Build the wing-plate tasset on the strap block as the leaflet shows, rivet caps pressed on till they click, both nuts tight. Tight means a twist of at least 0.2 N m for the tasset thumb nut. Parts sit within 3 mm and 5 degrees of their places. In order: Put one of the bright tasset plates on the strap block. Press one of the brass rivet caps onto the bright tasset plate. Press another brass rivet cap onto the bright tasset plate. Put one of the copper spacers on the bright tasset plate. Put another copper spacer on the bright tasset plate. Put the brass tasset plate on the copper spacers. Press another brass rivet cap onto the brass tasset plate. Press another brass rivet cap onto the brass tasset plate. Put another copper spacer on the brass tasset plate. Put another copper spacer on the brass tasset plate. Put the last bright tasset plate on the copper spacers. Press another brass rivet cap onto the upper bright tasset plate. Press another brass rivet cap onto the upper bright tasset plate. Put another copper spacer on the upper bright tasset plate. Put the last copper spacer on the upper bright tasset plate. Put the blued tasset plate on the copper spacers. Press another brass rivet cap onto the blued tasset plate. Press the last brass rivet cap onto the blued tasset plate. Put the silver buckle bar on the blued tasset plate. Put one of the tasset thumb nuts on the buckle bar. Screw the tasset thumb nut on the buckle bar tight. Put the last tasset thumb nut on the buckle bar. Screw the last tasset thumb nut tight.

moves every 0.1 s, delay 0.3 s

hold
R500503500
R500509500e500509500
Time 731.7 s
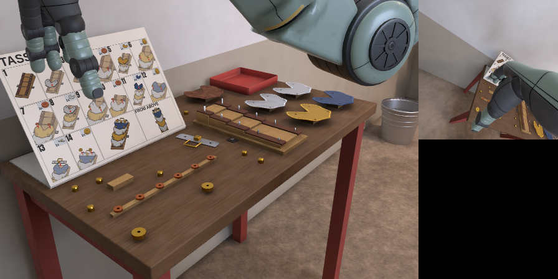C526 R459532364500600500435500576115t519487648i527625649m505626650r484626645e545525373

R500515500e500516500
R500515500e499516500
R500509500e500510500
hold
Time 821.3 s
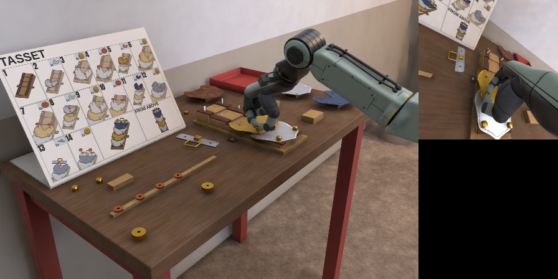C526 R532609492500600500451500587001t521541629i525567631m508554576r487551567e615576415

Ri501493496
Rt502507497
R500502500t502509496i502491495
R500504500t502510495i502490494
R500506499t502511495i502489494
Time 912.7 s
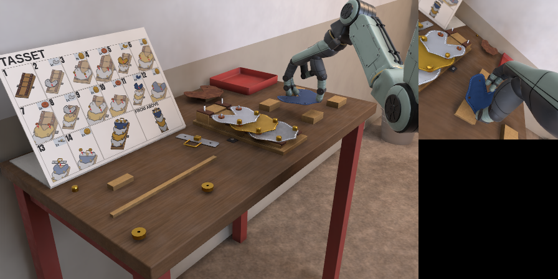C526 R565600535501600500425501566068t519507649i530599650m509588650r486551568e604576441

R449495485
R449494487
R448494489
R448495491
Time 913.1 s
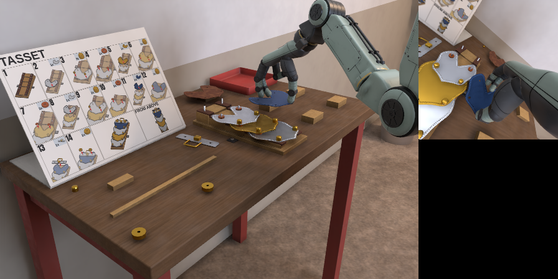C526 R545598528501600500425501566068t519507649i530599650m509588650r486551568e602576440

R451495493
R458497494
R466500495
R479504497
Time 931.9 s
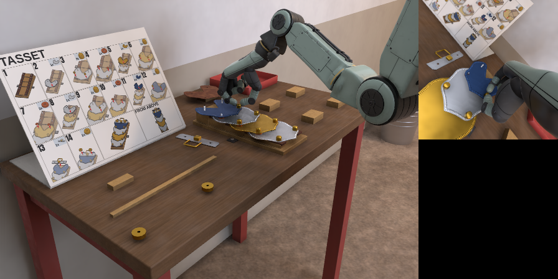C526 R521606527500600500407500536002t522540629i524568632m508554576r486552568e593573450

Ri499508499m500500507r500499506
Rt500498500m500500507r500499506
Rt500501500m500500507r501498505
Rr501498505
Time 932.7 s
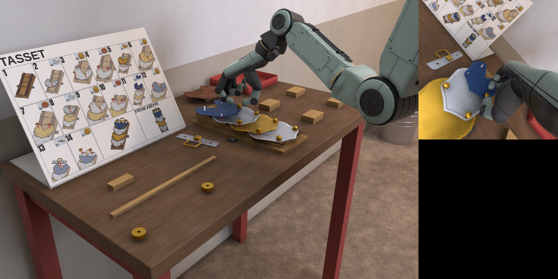C526 R521606527500600500407500536012t522534629i523579631m508553589r487548579e593573450

R500498500
R500497499
R500494500
R500492500
R499488502t500496500i499503500
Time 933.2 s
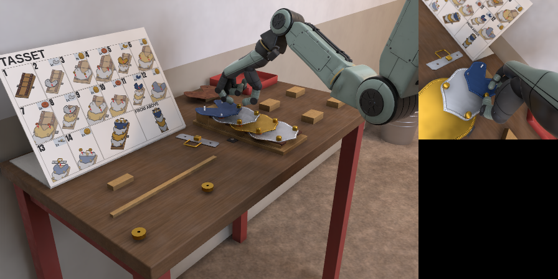C526 R521605527500600500407500536012t522535629i523579631m508553589r487548580e593573450

R498485504t500492501i499507500
R495486509t500490501i499510500
R491491515t499489504i498510504
R488495519t496489509i498509508
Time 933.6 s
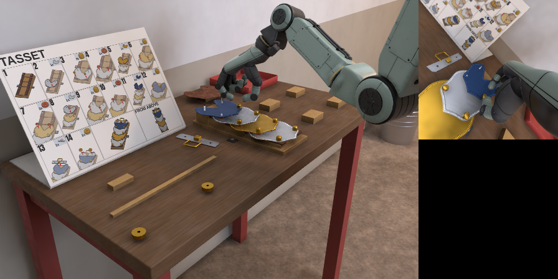C526 R521601527500600500407500536013t522534629i523579631m508553589r487548580e592573451

R487499521t496490513i498507512
R486501521t499491514i499506514
R486502520t501492509i499510510
R485502519t503489505i500512505
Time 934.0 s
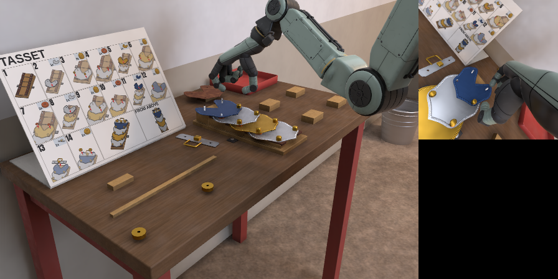C526 R517597533500600500407500536033t521520634i521592635m508553589r487548580e588570458

R483502518t503489502i500512502
R482501517t502489500i500511500
R482501516t501489500i500510500
R481502515t497492500
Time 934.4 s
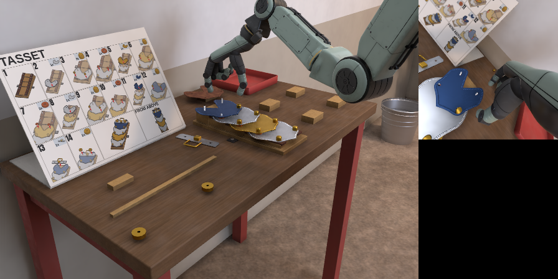C526 R511598542501600499407501536052t520508648i519605650m508553589r487548580e583566466

R480502514
R479501513
R478501512
R478502510
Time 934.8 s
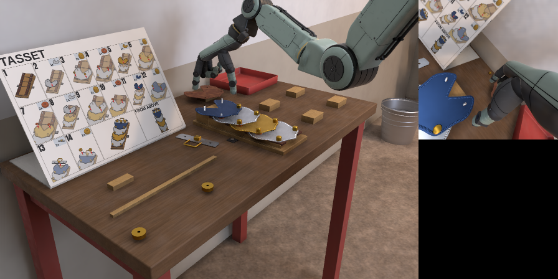C526 R503599549501600499407501536074t521493649i519620650m508553589r487548580e577561473

R478502509
R478501508
R478501507
R480502506
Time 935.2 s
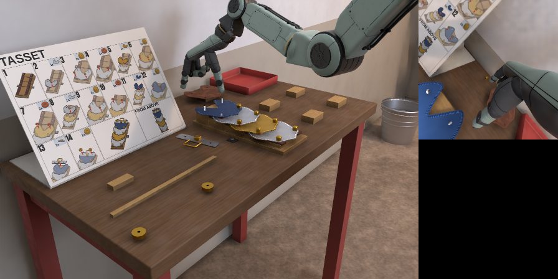C526 R493600555501600499407501536075t519492649i519620650m508553589r487548580e571555479

R483502504
R486503503
R489505503
R492506502
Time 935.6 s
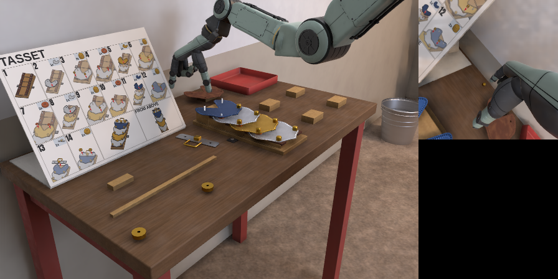C526 R484601558501600499407501536075t519492649i519620650m508553589r487548580e565549483

R496506501
R498504501
R499504500
hold
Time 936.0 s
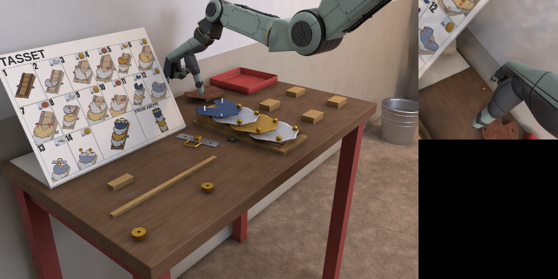C526 R478603559501600500407501536075t519492649i519620650m508553589r487548580e561545486

hold
R501500500
hold
R500500500
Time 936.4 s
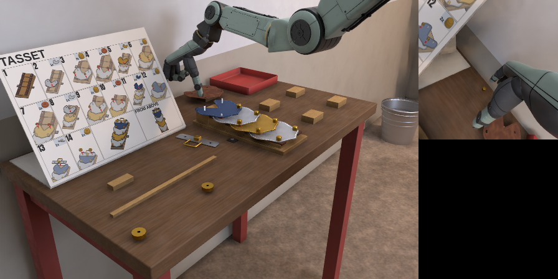C526 R478605559500600500407500536075t519492649i519620650m508553589r487548580e561545486

R500503500
R500508500
R501514500
R501518500
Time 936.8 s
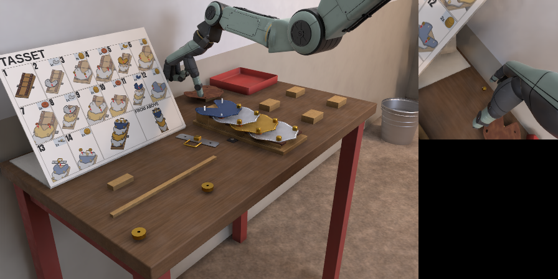C526 R478605559500600500407500536075t519492649i519620650m508553589r487548580e561545486

R501517500
R500511500
R502506499
R505502498
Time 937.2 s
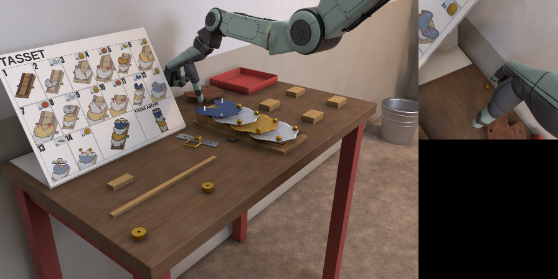C526 R478610559500600500407500536075t519492649i519620650m508553589r487548580e561545486

R508500497
R509500497
R510501496
R511500496
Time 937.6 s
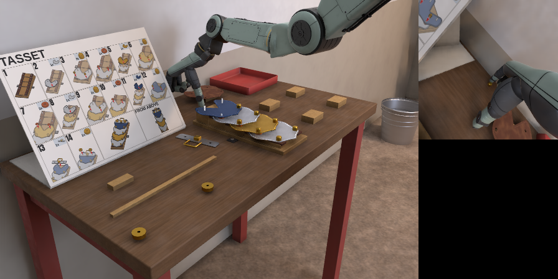C526 R479614559500600500407500536075t519492649i519620650m508553589r487548580e561545485

R511500496
R510500496
R509500496
R508500496
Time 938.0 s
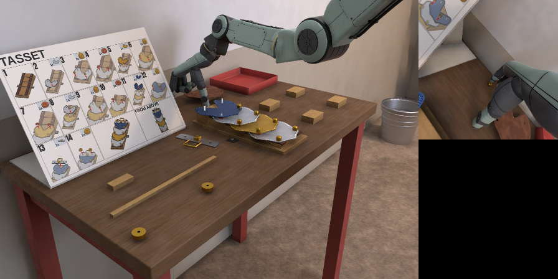C526 R484614557500600500407500536075t519492649i519620650m508553589r487548580e565550482

R507500498
R505500498
hold
R499498501
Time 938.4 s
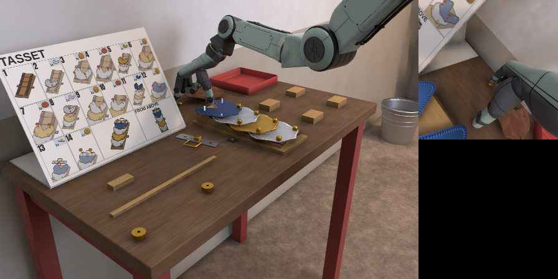C526 R488614556500600500407500536075t519492649i519620650m508553589r487548580e568553480

hold
R498499501
R499500500
hold
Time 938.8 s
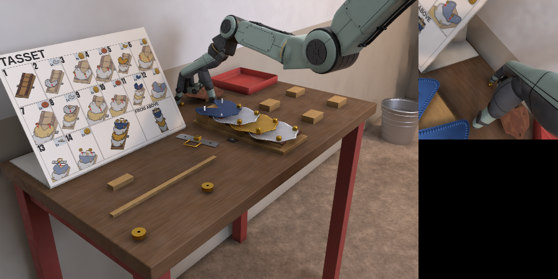C526 R489613555500600500407500536075t519492649i519620650m508553589r487548580e569554479

hold
R500498500t500503500i500498500
R500496500t500506500i500495500
R500494500t500509500i500492500
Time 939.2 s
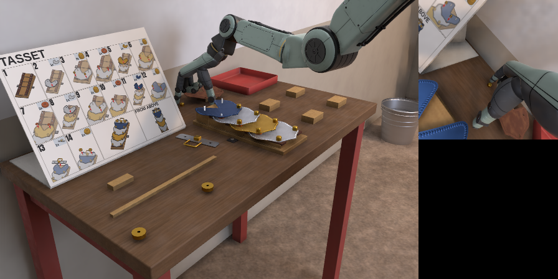C526 R489613555500600500407500536075t519492649i519620650m508553589r487548580e569554480

R500491500t500510500i500491500
R500487500500501500500t500510500i500490500
R500484500t500509499i500490498
R500481500500501500500t500509495i500490493
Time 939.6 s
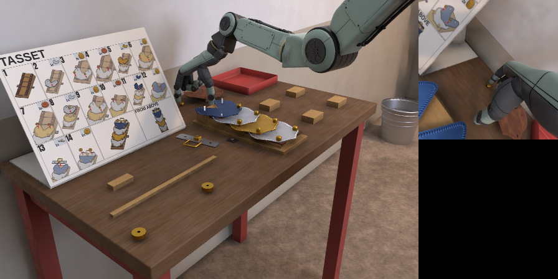C526 R489611555500600500407500536063t519501649i519612650m508553589r487548580e569554480

R500478500500502500500t501509488i501491487
R499477500500503500500t502509484i502491484
R498476501500503500500t502508485i502492488
R497476503500502500500t502508491i502491494
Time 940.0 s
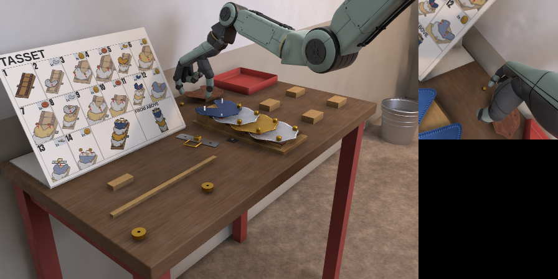C526 R489603556500600500407500538043t520513646i520597645m508553589r487548580e569554479

R494478504499502500500t500509496i501491498
R490483507499503500500t500510499i501494499
R486490510500503500500i501495500
R484501510500503500500i500496500
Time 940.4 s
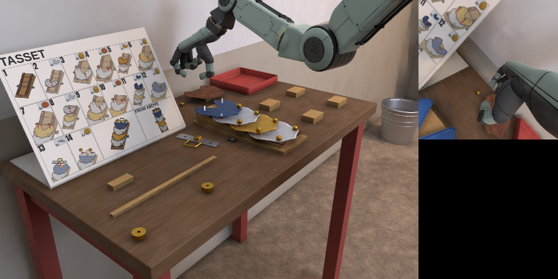C526 R488593556500600501409499541026t522525629i522586631m508553589r487548580e568553480

R485510509500503500500t500499500i500497500
R490517507500503500500t500500499
R494521505501503500500t500498500
R497522502t500501499i500497499m500500499r500500499
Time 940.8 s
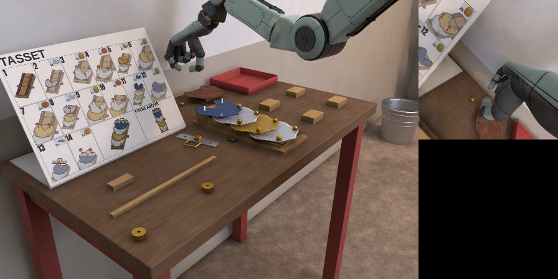C526 R481591560500600499411500546013t522533629i523579631m508553589r487548580e563548484

R499520501501502501500t500501500i500499500m500500501r499500500
R499518500
R500516500500502500500t500501500i500501500m500500501r500500501
R500513500t500501500i500501500
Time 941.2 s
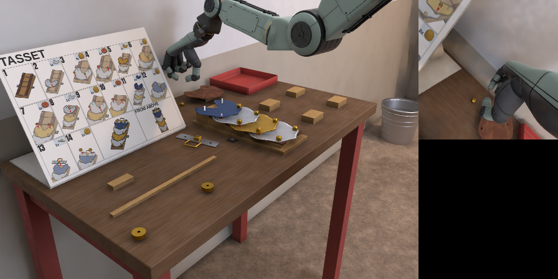C526 R479600562500600500413500549013t522533628i523577630m508553589r487548579e561546485

R500511500
R500509500501501500500
R500507500
R500505499
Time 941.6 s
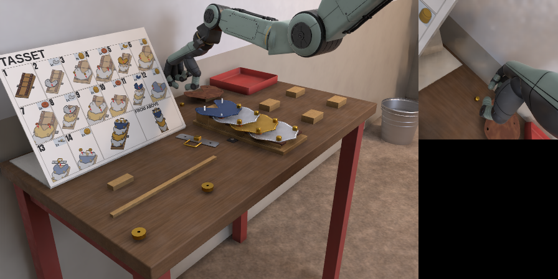C526 R479606562500600500414500551012t522534628i523578630m508552590r487548580e561546484

R501503500
hold
R500500500
hold
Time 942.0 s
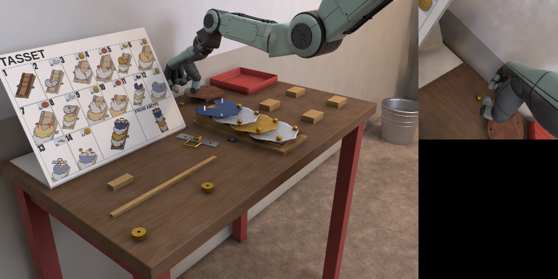C526 R479609562500600500414500551012t522535628i523578630m508552590r487548580e561546484

hold
R499505498
R499511496
R499517496
R499519497t500501500i500498500
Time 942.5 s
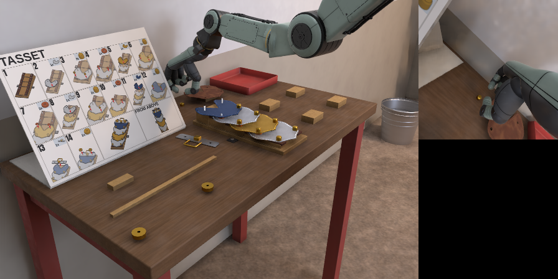C526 R479609562500600501414500552012t522535628i523578630m508552590r487548580e561546484

R499515498t500505500i500495500
R500509500
Ri501495500
Ri501495500
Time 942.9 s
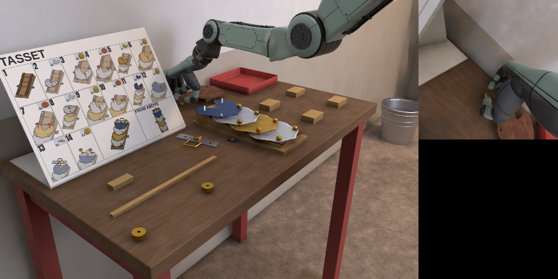C526 R478617561500600500414500552011t522535628i523577630m508552590r487548580e560546483

Rt500501500i501495500
Rt500501500i500495500
Rt500503500i500495500
Rt500501499i500499499
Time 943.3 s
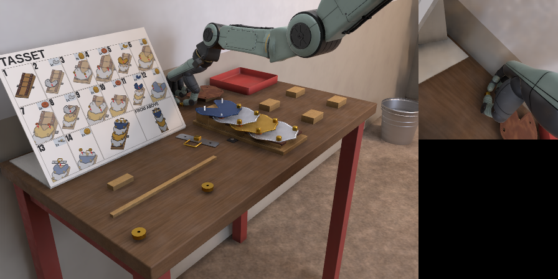C526 R478618561500600500414500551003t522540628i525570631m508552590r487548580e560546484

Rt501503498i501497498m500500498r500500498
Rt501505498i501496498m500500496r500500497
Rr500500496
Rm500500497
R500500499t500505498i500495498m500500497r500501497
